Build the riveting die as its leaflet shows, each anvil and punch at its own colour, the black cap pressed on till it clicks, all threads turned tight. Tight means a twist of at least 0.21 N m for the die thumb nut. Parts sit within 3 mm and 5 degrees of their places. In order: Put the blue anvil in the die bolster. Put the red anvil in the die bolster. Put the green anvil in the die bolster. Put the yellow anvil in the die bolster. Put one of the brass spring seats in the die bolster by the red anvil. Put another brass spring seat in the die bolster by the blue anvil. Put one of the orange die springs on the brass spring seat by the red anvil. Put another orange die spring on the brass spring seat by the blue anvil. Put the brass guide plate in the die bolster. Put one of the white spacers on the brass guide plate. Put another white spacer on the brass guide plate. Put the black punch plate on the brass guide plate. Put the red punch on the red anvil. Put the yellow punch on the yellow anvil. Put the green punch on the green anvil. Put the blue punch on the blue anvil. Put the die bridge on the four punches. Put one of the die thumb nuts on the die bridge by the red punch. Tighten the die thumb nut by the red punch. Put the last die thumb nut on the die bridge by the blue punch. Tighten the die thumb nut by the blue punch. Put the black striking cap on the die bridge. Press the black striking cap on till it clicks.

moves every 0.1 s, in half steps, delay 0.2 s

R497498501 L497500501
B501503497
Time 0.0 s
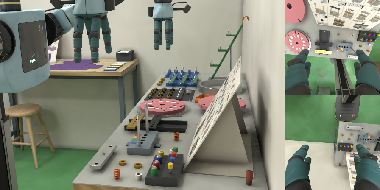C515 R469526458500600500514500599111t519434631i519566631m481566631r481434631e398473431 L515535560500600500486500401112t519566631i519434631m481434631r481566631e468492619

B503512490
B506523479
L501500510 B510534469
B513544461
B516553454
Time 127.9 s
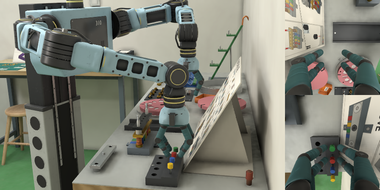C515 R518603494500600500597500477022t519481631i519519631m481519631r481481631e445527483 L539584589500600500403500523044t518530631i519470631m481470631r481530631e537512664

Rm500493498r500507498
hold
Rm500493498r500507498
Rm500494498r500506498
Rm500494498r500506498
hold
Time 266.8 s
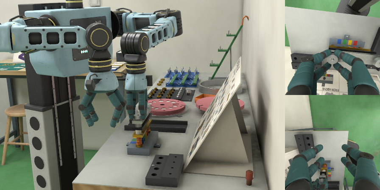C515 R469574483500600500403500522044t519469631i519530631m481530631r481470631e393517475 L492584522500600500496500600010t518514630i519487631m481487631r481513631e522520592

L501498503498350499500i500500501r500500501
L501498503498350499500t500499500i500501500r500499500
L499498504500350500500r500499500
L499498504500350500500
L501498503500350500500r500499500
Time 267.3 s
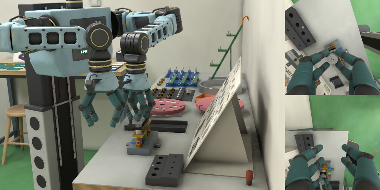C515 R470575483500600500403500522044t519469631i519530631m481530631r481470631e394517475 L492584522500600500412500548014t518515631i519485631m481485631r481515631e522518592

L499498502500350500500
L499498502498350499500
L498500503498350499500
L499500504498350499500
L499500504500350500500
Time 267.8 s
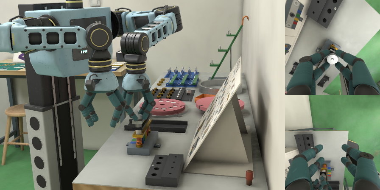C515 R469574483500600500403500522044t519469631i519530631m481530631r481470631e394517475 L492584522500600500415500448013t518514631i519485631m481485631r481515631e522517592

L501498503500350500500
L501498503500350500500
L499498502500350500500
L499498502500350500500
L498498503500350500500
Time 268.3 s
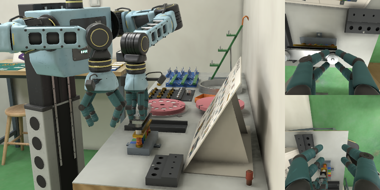C515 R469574483500600500403500522044t519469631i519530631m481530631r481470631e394517475 L492584523500600500503500400013t518514631i519485631m481485631r481514631e521515592

L499498504500350500500
L499500504500350500500
L501500503500350500500
L499498502500350500500
L499498502500350500500
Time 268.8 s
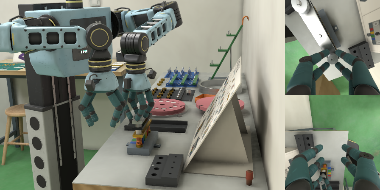C515 R469574483500600500403500522044t519469631i519530631m481530631r481470631e394517475 L492584523500600500588500452013t518514631i519485631m481485631r481514631e521513592

L499498502500350500500
L499498504500350500500
L499498504500350500500
L499500504500376500500
L501500503500420500500
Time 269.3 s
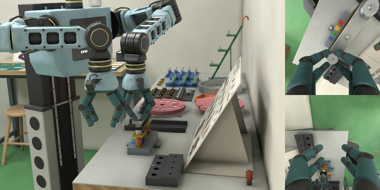C515 R469574483500600500403500522044t519469631i519530631m481530631r481470631e394517475 L492584523500600500585500552013t518514631i519485631m481485631r481514631e520510591

hold
hold
hold
hold
Lt500495500i500505500m500504500r500495500
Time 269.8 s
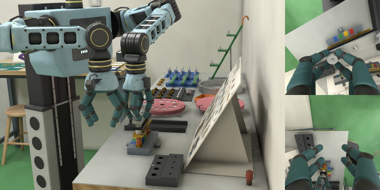C515 R469574483500600500403500522044t519469631i519530631m481530631r481470631e394517475 L492584522500600500562500578013t518514631i519485631m481485631r481514631e519509591

L498498503500502500500
L498498503500504500500t500495500i500505500m500504500r500495500
L498498503498506499500t500494500i500505500m500504500r500494500
L501500503498506499500t500494500i500505500m500504500r500494500
L501500503500510500500t500500499i500505500m500499500r500499500
L499500502500528500500t500497498i500504498m500503498r500495497
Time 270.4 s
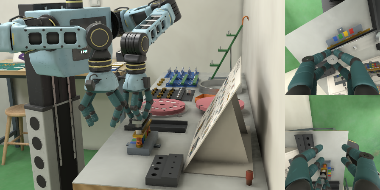C515 R470574483500600500403500522044t519469631i519530631m481530631r481470631e394517475 L492584523500600500564500577001t518508632i519491631m481489631r481509632e519509591

L499500502500550500500t500494497i500508496m500509496r500490495
L499500502500586500500t500494498m500508497r500491496
L501498503500620500500
L499498502500642500500r500491496
L498498503500652500500t500495498i500508496m500507497r500490496
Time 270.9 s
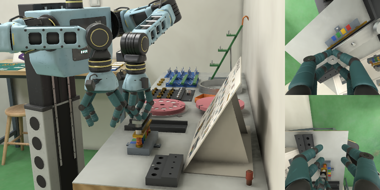C515 R470575483500600500403500522044t519469631i519530631m481530631r481470631e394517475 L492585523500600500585500552000t519506631i519493631m481491630r481508631e520511591

L498498503500656500500i500509496m500507497r500490496
L499498504500658500500m500507497r500491496
L499498504500658500500t499494498i500510496m500508497r500490496
L499498504500658500500
L498498503500656500500t499494497i500510495
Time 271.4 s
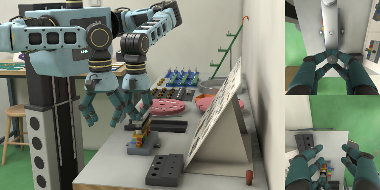C515 R470575482500600500403500522044t519469631i519530631m481530631r481470631e393517475 L492585522500600500587500451000t519505630i519493631m481493630r481506631e521514592

L498498503500656500500i500511495
L498498503500658500500m500508496
L498498503500658500500r500490495
L498498503500658500500
L498498503499658502500
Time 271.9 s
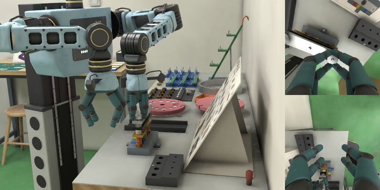C515 R470575483500600500403500522044t519469631i519530631m481530631r481470631e393517475 L492585522500600500497500400000t519505630i519493631m481493630r481506631e521516592

L499498504499658502500
L499496504499658502500
L499496504500656500500
L498498503500656500500
L498498503500658500500
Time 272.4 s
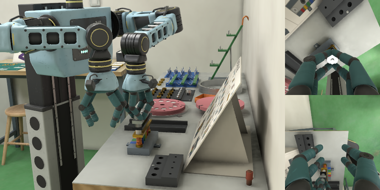C515 R470575482500600500403500522044t519469631i519530631m481530631r481470631e393517475 L492585522500600500410500457000t519505630i519493631m481493630r481505631e522518592

L499498504500658500500
L499496504500658500500
L499496504500658500500
L499496504500658500500
L501498503500656500500
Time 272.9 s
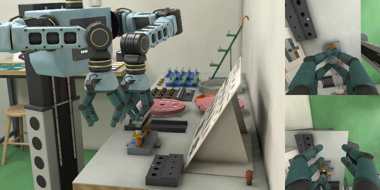C515 R469574483500600500403500522044t519469631i519530631m481530631r481470631e393517475 L492585522500600500421500561000t519504630i519493631m481493630r481505631e522520592

L501498503500656500500
L499498502500648500500
L499498502500610500500
hold
hold
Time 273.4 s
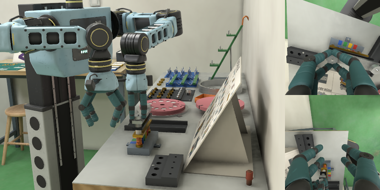C515 R469574483500600500403500522044t519469631i519530631m481530631r481470631e393517475 L492585523500600500515500599000t519504630i519493631m481493630r481505631e522521593

L498496503500508500500
hold
hold
Lt500495498i500509496m500506497r500492496
Lt500496499i500508497m500505498r500493497
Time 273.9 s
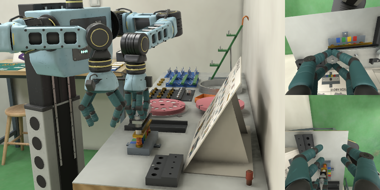C515 R470575482500600500403500522044t519469631i519530631m481530631r481470631e393517475 L492585523500600500533500595000t519505630i519493631m481493630r481505631e522521592

L498498503500498500500i500507497
L498498503500490500500t499499499i500504498m500502499r500497498
L498498503500474500500t499505499i500498499m500497500r500504499
L499496502500438500500t499509500i500493500m500493501r500508500e497488498
L499496504500398500500t500509500m500493501r500509500
L499498504500370500500t500507501i500493501m500494501r500509501
L499498504498356499500t500502500i500497500m500497500r500507501
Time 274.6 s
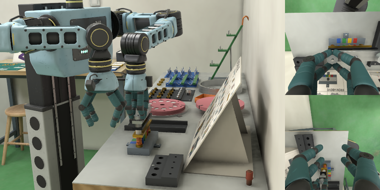C515 R470574482500600500403500522044t519469631i519530631m481530631r481470631e393516475 L492584522500600500513500599005t518511630i519489631m481489631r481509630e522520592

L501498503498352499500m500499500r500502500
L501498503498350499500t500499500r500499500
L501500503500350500500
L501500503500350500500
L498500503500350500500
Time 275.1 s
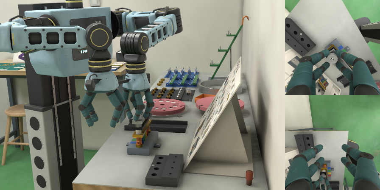C515 R470575483500600500403500522044t519469631i519530631m481530631r481470631e394516475 L492584522500600500424500565013t518515631i519485631m481485631r481516631e522518592

L498498503500350500500
L499498504498350499500
L501498503498350499500
L501498503498350499500
L499498502500350500500
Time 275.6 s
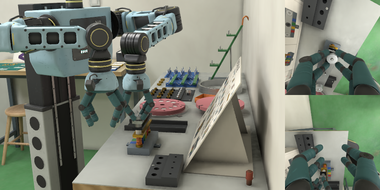C515 R469574483500600500403500522044t519469631i519530631m481530631r481470631e394516475 L492584523500600500406500466013t518514631i519485631m481485631r481515631e522517592

L499500502500350500500
L498500503500350500500
L499500504500350500500
L499498504500350500500
L501498503500350500500
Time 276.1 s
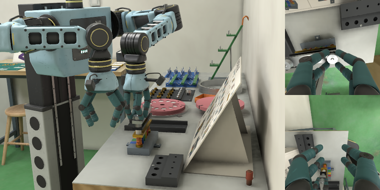C515 R469574483500600500403500522044t519469631i519530631m481530631r481470631e394516475 L492584522500600500482500402013t518514631i519485631m481485631r481515631e521516592

L501498503500350500500
L499498502500350500500
L499498502500350500500
L501498503500350500500
L499498504500350500500
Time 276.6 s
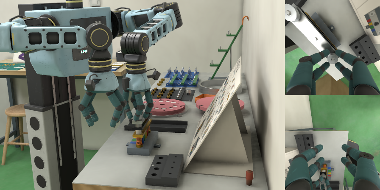C515 R469574483500600500403500522044t519469631i519530631m481530631r481470631e394516475 L492584522500600500576500435013t518514631i519485631m481485631r481515631e521514592

L499500504500350500500
L498500503500350500500
L499500502500350500500
L499498502500358500500e491480496
L501498503500396500500
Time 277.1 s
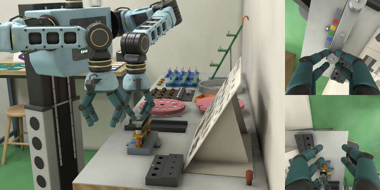C515 R469574483500600500403500522044t519469631i519530631m481530631r481470631e394516475 L492584523500600500594500534013t518514631i519485631m481485631r481515631e520511591

hold
L499498504500476500500
hold
hold
hold
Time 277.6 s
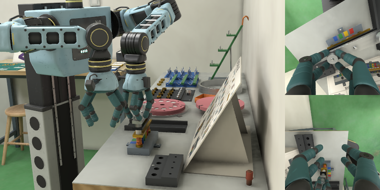C515 R469574483500600500403500522044t519469631i519530631m481530631r481470631e394516475 L492584523500600500562500579013t518514631i519485631m481485631r481515631e519509591

hold
Lt500496500i500504500m500505500r500496500
L501500503500502500500
L501500503500504500500t500496500i500504500m500505500r500496500
L501500503500506500500t500495500i500505500m500505500r500496500
L499498502500508500500m500499500r500496500
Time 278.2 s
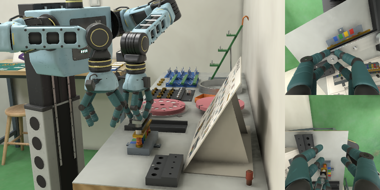C515 R469574483500600500403500522044t519469631i519530631m481530631r481470631e394516475 L492584523500600500562500578006t518511631i519488631m481489631r481511631e519509591

L498498503498512499500t500495500i500505500m500499500r500496500
L498498503498528499500t500497500i500501500m500502499r500499500
L501500503500550500500t500497499i500505498m500508498r500495498
L499500502500586500500t500495496i500510495m500512495r500490495
L499500502500618500500t500494497i500511495m500512495r500489495
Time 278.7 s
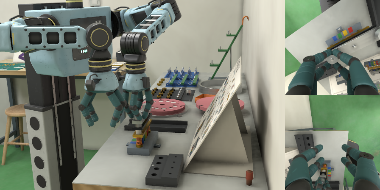C515 R470574483500600500402500522044t519469631i519530631m481530631r481470631e394516475 L492584523500600500573500568000t519506631i519491631m481490631r481510631e519509591

L501498503500642500500t500494497i500511495m500511495r500489495
L499498504500652500500t500494497i500511495m500510495r500489495
L499498504500656500500t499494497m500510495
L499498504500658500500
L499498504500658500500
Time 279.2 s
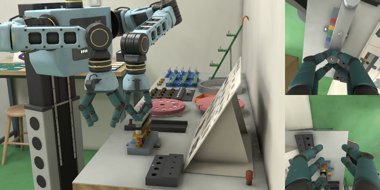C515 R469574482500600500403500522044t519469631i519530631m481530631r481470631e393516475 L492585522500600500599500483000t519505630i519493630m481494630r481506630e520512592

L499498504500658500500
L498496503500658500500t500494497
L498496503500658500500
L498498503500658500500
L501498503500656500500
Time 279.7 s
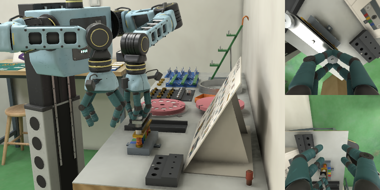C515 R470575482500600500403500522044t519469631i519530631m481530631r481470631e394516475 L492585522500600501529501404000t519505630i519493630m481496629r481505629e521515592

L501496503499656502500
L501496503499658502500
L501496503499658502500
L499496502500658500500
L499496502500658500500
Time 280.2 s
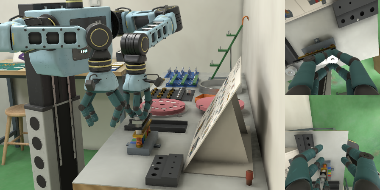C515 R470574483500600500403500522044t519469631i519530631m481530631r481470631e393516475 L492585523500600500428500430000t519505630i519493630m481497629r481504629e522517592

L498496503500658500500
L498496503499658502500i500510495
L498496503499658502500
L498496503500658500500
L498496503500658500500t499498499i500508496m500505498r500492496
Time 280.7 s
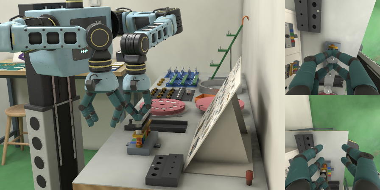C515 R470575482500600500403500522044t519469631i519530631m481530631r481470631e393516475 L492585522500600500405500532000t519502629i519495630m481498628r481505630e522519592

L498496503500658500500t499500500i500507497m500503499r500493497
L498498503500658500500i500509496
L498498503500658500500t499499500i500511495m500503498r500490495
L498500503500652500500t499499500i500513494m500504498r500487494
L498500506500612500500t499499499i500516493m500504498r500484493
